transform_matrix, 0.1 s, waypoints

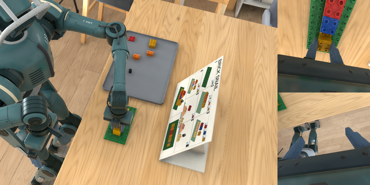R 324 -354 326, 0 0 -100, 0 -100 0, 110. L 465 -67 42, 1 0 -100, 100 2 1, 30. Base. Camera 645 -718 1241, -10 58 -81, 96 28 8
right matrix: 1.000 0.000 0.001 0.324 0.000 -1.000 0.000 -0.354 0.001 0.000 -1.000 0.326; gripper: 0.110
left matrix: -0.016 1.000 0.007 0.465 1.000 0.016 -0.003 -0.067 -0.003 0.007 -1.000 0.042; gripper: 0.030
base: 0.000 0.000 0.000

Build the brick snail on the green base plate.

right matrix: 1.000 0.000 0.000 0.325 0.000 -1.000 0.000 -0.354 0.000 0.000 -1.000 0.326
left matrix: -0.015 1.000 -0.003 0.465 1.000 0.015 -0.001 -0.067 -0.001 -0.003 -1.000 0.041; gripper: 0.000
